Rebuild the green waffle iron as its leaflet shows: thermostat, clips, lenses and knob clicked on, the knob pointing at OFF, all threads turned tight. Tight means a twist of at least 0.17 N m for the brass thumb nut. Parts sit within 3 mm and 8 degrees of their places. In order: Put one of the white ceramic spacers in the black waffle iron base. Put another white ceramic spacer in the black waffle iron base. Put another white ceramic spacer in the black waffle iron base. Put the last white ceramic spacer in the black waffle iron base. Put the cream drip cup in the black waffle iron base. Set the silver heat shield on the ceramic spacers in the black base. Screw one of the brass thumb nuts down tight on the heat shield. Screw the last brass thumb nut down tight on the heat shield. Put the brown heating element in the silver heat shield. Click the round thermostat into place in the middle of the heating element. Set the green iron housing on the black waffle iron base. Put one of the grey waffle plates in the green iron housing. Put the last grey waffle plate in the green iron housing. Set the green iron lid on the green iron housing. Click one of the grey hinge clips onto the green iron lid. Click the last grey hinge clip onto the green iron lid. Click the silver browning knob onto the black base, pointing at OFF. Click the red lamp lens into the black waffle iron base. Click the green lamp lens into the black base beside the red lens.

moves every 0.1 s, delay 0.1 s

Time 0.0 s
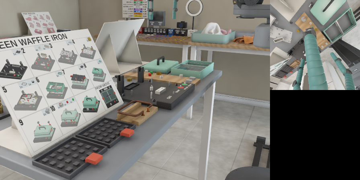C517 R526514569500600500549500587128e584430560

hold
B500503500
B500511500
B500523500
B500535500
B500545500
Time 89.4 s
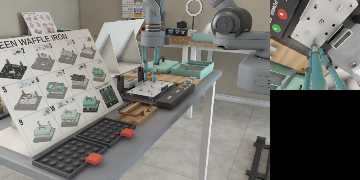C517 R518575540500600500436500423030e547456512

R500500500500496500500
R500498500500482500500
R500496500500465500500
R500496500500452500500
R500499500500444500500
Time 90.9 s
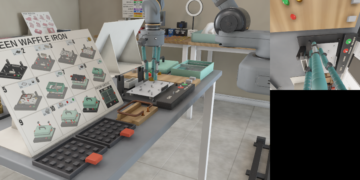C517 R518573539500600500596499528029e550454518

R500500500499441500500
R500500500499441500500
R500500500499441500500
R500500500500441500500
R500500500500441500500
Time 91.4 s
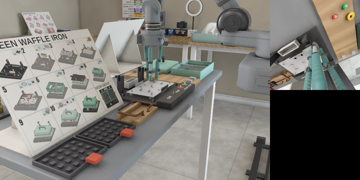C517 R518573539500600500529500596029e552455520

R500500500499441500500
R500500501499441500500
R500500501500440500500
R500500500500440500500
R499501499500442500500
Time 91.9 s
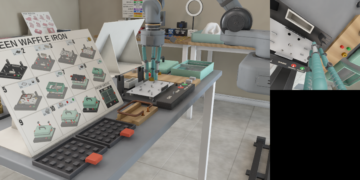C517 R519573540500600501428500569029e554455522

R499503500499448500500
R500504501499456500487
R500503500500474500500
R500501500
hold
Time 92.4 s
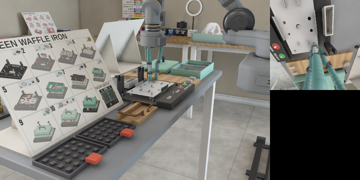C517 R518575539500600500400500491025e554456524

hold
hold
R499500501500504500492
R499500501500523500500
R499500501500545500500
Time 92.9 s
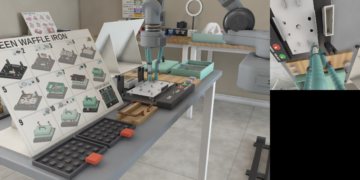C517 R518575539500600500400500497023e554456524

R500500501500556500500
R500500501501558500500
R500500501501559500500
R500500501500558500500
R500500501500557500500
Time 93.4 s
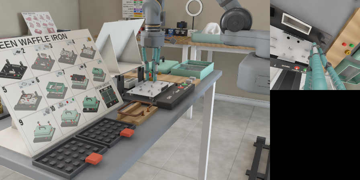C517 R518575539500600500445500584023e553456522

R500500501500557500500
R500500501500558500500
R500500501501558500500
R500500501501557500500
R500500501500557500500
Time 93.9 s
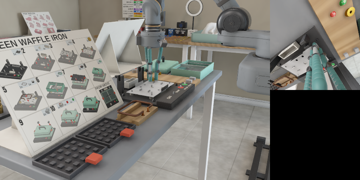C517 R518575539500600500547500588023e551455521

R500500501500557500500
R500500501500557500500
R500500501500557499500
R500500501500557499500
R500500500500558500500
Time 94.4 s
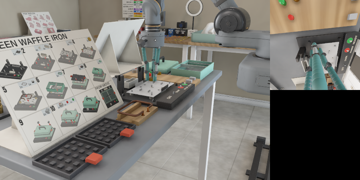C517 R518575539500600499600500503023e549455519

R500500500501558500500
R500500500501557500500
R500500500500557500500
R500500500500557499500
R500500500500554499500
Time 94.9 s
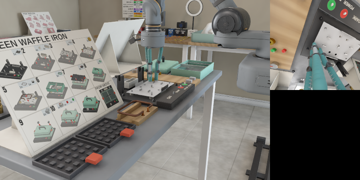C517 R518575539499600499551500414023e548455516

R500500500500535500500
R500500500500515500500
hold
hold
R500500500500502500510
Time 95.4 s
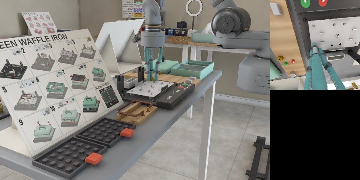C517 R518575539500600500514500401024e548456515

R500500500500501500506
hold
hold
hold
hold
R500488500
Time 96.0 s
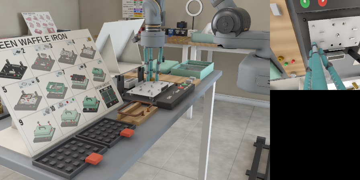C517 R518575539500600500513500401030e548456515

R500475501500499500500
R502467506500491500500
R504469513500481500511
R505481519500472500500
R505493523500467500500
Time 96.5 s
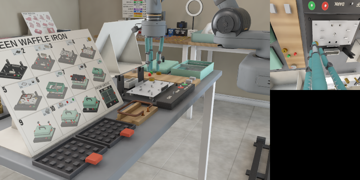C517 R519563542499600500526500403031e554451512

R506500523500465499500
R506500523500465499500
R506500523500465500500
R507500523499465500500
R507500523499465500500
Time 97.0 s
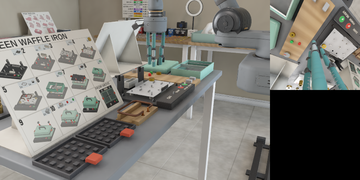C517 R523561554500600500578500438041e557452521

R506500523500465501500
R506500523500465501500
R506500523500465500500
R506500523500465500500
R506501523500465501500
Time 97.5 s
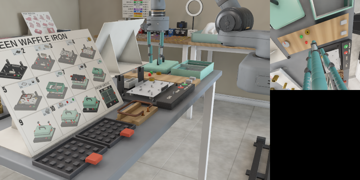C517 R526561566501600500600499498041e560454530

R507500523500465501500
R506501523500466500500
R505507519500471500500
R503514514500477500500
R502517508500487500500
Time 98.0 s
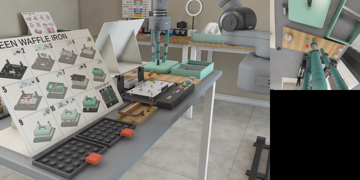C517 R530562578501600500583500556041e563458539

R501516503
R500510500
hold
hold
hold
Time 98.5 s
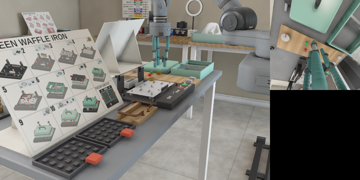C517 R530569580501600500576500566041e561461543

hold
R500510500
R499520500
R499524500
R500520500
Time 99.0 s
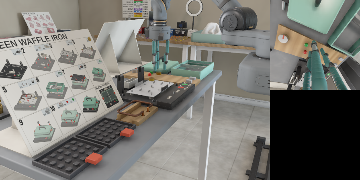C517 R530574580501600499576500565041e560463544

R501511500
R500503500
hold
R500500500501500501474
R500500500
R500500500500500500500
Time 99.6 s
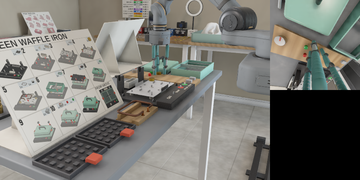C517 R530578580500600500576500565041e559465546

hold
R500500500
hold
hold
hold
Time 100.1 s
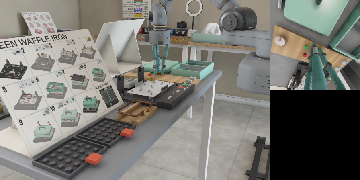C517 R530578580500600500576500565024e559465546

hold
hold
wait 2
R500487500
R500473498500499500500
R499462490500494500500
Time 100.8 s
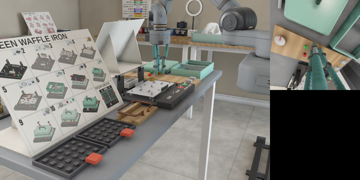C517 R530576580500600500576500565023e559464545

R497460480500489500500
R495469466499481499500
R493482454499475499500
R492493448500472499500
R492498446500470499500
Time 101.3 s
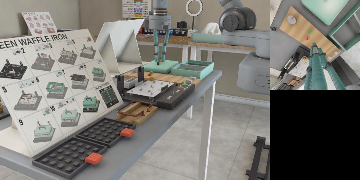C517 R528559567500600501556500583023e564453532

R492500446499470499500
R492500446499471500500
R492500447499471500500
R493500447499470499500
R493500447499470499500
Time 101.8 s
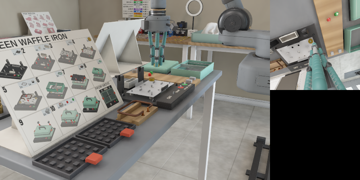C517 R524559541500600501510499599023e564448515

R492500447499471500500
R492500447499471500500
R492500447499471500500
R492500447499471499500
R492502449499472500500
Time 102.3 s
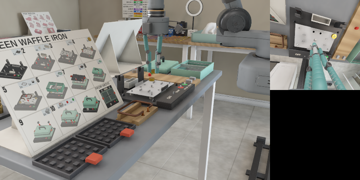C517 R518559509500600501451499587023e562446501

R494511459499477500500
R496520472499484500500
R498522486499492500500
R499518496
R500509500
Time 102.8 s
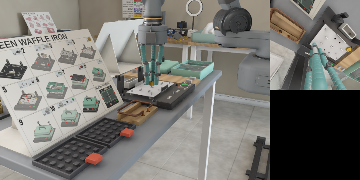C517 R515566490500600501423500564023e554448492

hold
hold
hold
hold
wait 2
R500505500
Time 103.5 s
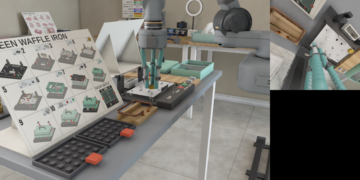C517 R515568490500600500423500564023e553449492

R500509500
R500510500
R500509500
R500508500
R500507500
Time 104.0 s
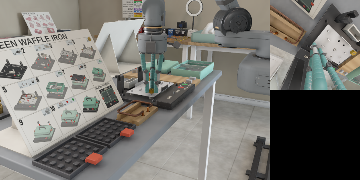C517 R515573490500600500423500564023e549450492

R500505500
hold
hold
R500502500500523500505
R500501500500547500500
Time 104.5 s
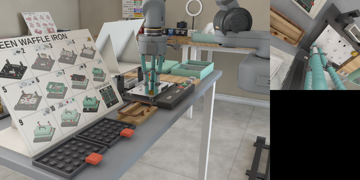C517 R515574490500600500426500567023e548451492

R500500500500557500500
R500500500500558500500
R500500500500558500500
R500500500500557500500
R500500500500557500500e499500499
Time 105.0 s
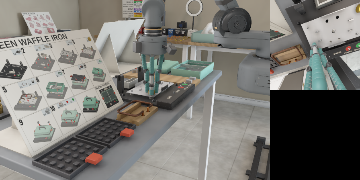C517 R515574490500600500510500599023e548450490

R500500500500557500500
R500500500500557500500
R500500500500558500500
R500500500500558500500
R500500500500557500500
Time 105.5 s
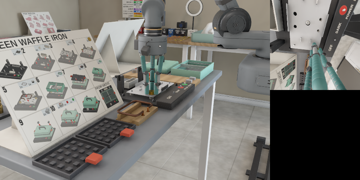C517 R515574490500600500596500529023e547450488

R500500499500557500500
R500500499500557500500
R500500499500557500500
R500500499500557500500
R500500499500557500500
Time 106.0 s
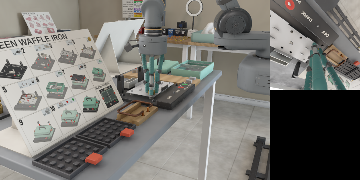C517 R515574491500600500572500431023e546450485

R500500499500554500500
R500500499500534500500
hold
hold
R500500499500500500500
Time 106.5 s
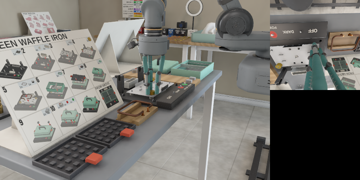C517 R515574491500600500519500402023e546450483

hold
hold
R500500499500500500510
R500500499500500500506
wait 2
R500500501500497500500
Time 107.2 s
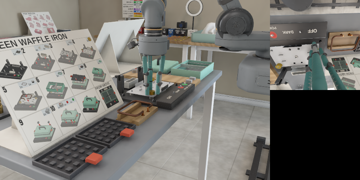C517 R515574490500600500518500402030e546450483

R500498501500482500500
R500495500500465500500
R500496500500452500500
R500499500499444499500
R500500501499441499500
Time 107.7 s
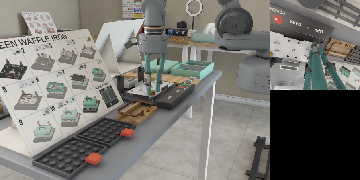C517 R515572490499600500551501414030e547449484

R500500501499440500500
R500500500500440501500
R500500500500441500500
R500500500499441500500
R499500500499440500500
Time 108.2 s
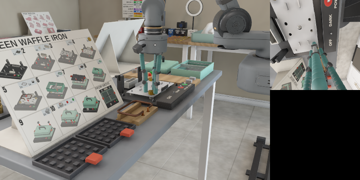C517 R515572490500600501599500517030e548449487

R500500501499440500500
R500500500500441500500
R500500500500441500500
R500500500500440500500
R500500500499440499500
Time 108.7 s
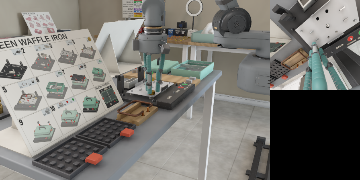C517 R515572490500600501539500592030e548450490

R500500500499441499500
R499500500500441500500
R500500500500440500500
R500500500499440500500
R500500500499441500500
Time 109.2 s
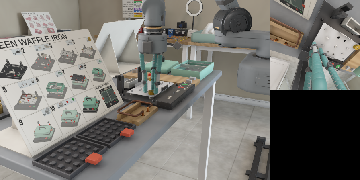C517 R515572490500600501427499568030e549450492

R500500501500441500500
R500500500500440500500
R500500500500440500500
R500501500500442500500
R500503500500447500500
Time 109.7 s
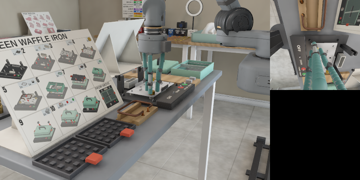C517 R515572490500600500406500465030e551451494

R500504500500456500489
R499503500500474500500
hold
hold
hold
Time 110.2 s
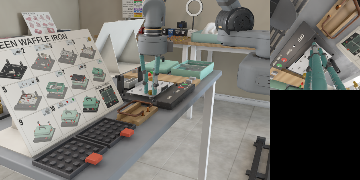C517 R515574490500600500445500417025e550453495

R499500501500500500493
R499500501500504500504
R499500501500525500500
R499500501500548500500
R499500501500559500500
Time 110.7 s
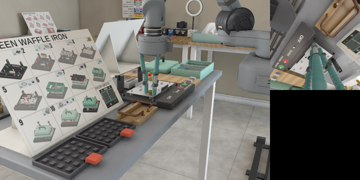C517 R515574490500600500434500425024e550452495

R499500501500561500500
R499500501500561500500
R499500500500561500500
R499500500500561500500
R500500501501561500500
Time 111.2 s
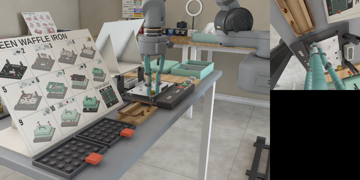C517 R515574490500600500403500525024e549452493

R500500501501561500500
R500500500500560500500
R500500500500560500500
R500500500500560500500
R500500500500560500500
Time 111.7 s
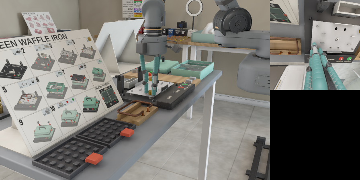C517 R515574490500600500480500598024e548451491

R500500500500560500500
R500500500501560500500
R500500500501560500500
R500500500500560500500
R500500500500560500500
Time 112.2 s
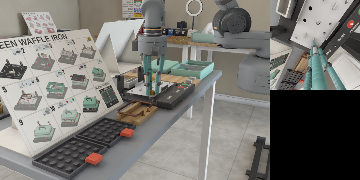C517 R515574490500600500572500570024e547450489

R500500500500560500500
R500500500501560500500
R500500500501560500500
R500500500500560500500
R500500500500560500500
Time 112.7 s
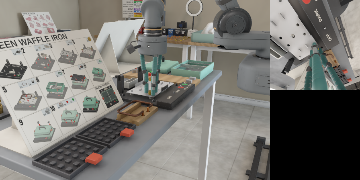C517 R515574491500600500590500456024e546450486

R500500500500560500500
R500500500500560500500
R500500500500555499500
R500500500500535499500
hold
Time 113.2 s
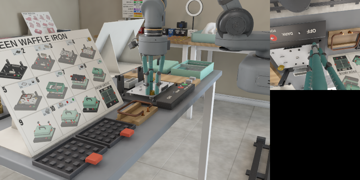C517 R515574491500600499502499400024e546450483

R500500500500502500500
hold
R500500500500500500510
R500500500500500500505
hold
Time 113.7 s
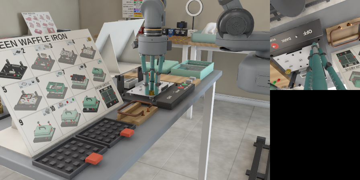C517 R515574491500600499491499400025e546450483

hold
R500500500500497500500
R500498500500483500500
R500496500500466500500
R500496500500453500500
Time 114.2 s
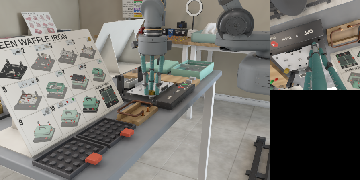C517 R515574491500600499495499400029e546450483

R500498500500446500500
R500500500500444500500e501500510
R500501500499443500500
R501500501499442500500
R500500500499442500500
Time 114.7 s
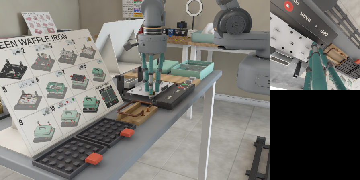C517 R515573491500600500583500444029e547449486

R500500499499443500500
R499500500499443500500
R499500501499443500500
R500500500500443500500
R501500500500442500500
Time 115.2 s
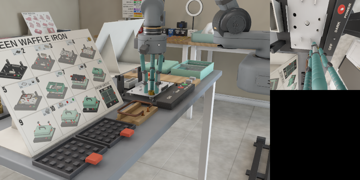C517 R515573491500600500589500546029e548450489

R500500500499442500500
R500500501499443500500
R500500501499443500500
R500500500500442500500
R500500500500442500500
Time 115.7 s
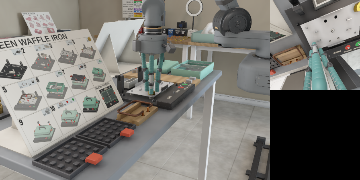C517 R515573491500600500502500600029e549450491

R500500500500443500500
R499500500499443500500
R499500500500443500500
R500500500500443500500
R500500500500442500500
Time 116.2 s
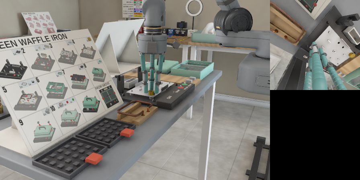C517 R515573491500600500414499550029e550451493

R500500500500442499500
R500500500500443499500
R500501500500444500500
R500503500499449500500
R500504500499458500490
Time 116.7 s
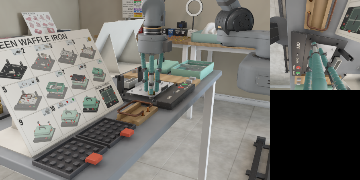C517 R515573490500600500414500449029e551452495

R500503500500475500500
hold
hold
hold
hold
